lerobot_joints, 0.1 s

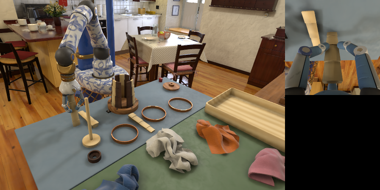R joints 44 31 -3 93 1 55 73, 400 -358 106, 0 -1 -100, -51 -86 1, 34, tips 0 -17 147, 18 11 148, -32 18 149. Torso joints 482. Base. Camera 1162 -596 598, -65 58 -49, 65 76 4
{"j1.pos": 44.4, "j2.pos": 31.2, "j3.pos": -2.7, "j4.pos": 93.5, "j5.pos": 1.3, "j6.pos": 55.0, "j7.pos": 73.0, "grip.pos": 24, "thumb_x.pos": 0.0, "thumb_y.pos": -16.8, "thumb_z.pos": 146.9, "index_x.pos": 18.4, "index_y.pos": 10.8, "index_z.pos": 147.6, "middle_x.pos": -32.1, "middle_y.pos": 18.4, "middle_z.pos": 149.0, "t1.pos": 481.6, "forward.pos": 0.0, "left.pos": 0.0, "turn_left.pos": 0.0}

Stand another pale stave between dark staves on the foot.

{"j1.pos": 44.4, "j2.pos": 31.2, "j3.pos": -2.7, "j4.pos": 93.5, "j5.pos": 1.3, "j6.pos": 55.0, "j7.pos": 73.0, "grip.pos": 14, "thumb_x.pos": 0.0, "thumb_y.pos": -15.0, "thumb_z.pos": 146.3, "index_x.pos": 13.6, "index_y.pos": 7.4, "index_z.pos": 146.9, "middle_x.pos": -18.2, "middle_y.pos": 10.7, "middle_z.pos": 148.0, "t1.pos": 481.6, "forward.pos": 0.0, "left.pos": 0.1, "turn_left.pos": 0.0}
